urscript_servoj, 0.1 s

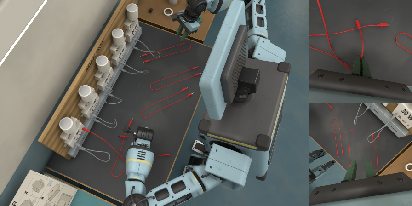R joints 125 77 -89 125 104 -84 -7, 400 -311 288, 16 24 -96, 83 -56 0, 24. L joints 103 53 -105 127 66 -72 61, 395 211 77, 15 -5 -99, -29 -96 1, 3. Torso joints 459. Base. Camera 219 489 1446, 13 -34 -93, -92 -39 1
servoj([2.1846, 1.3355, -1.5593, 2.1751, 1.8089, -1.4688, -0.1182]) # right
rq_move(199) # right
servoj([1.8041, 0.9320, -1.8331, 2.2157, 1.1587, -1.2508, 1.0680]) # left
rq_move(249) # left
set_torso([0.459])
set_base([0.000, 0.000, 0.0000])

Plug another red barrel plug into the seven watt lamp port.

servoj([2.1838, 1.3349, -1.5602, 2.1742, 1.8082, -1.4682, -0.1187]) # right
servoj([1.8042, 0.9444, -1.8337, 2.2467, 1.1786, -1.2782, 1.0769]) # left
rq_move(255) # left
set_base([0.000, 0.000, -0.0001])
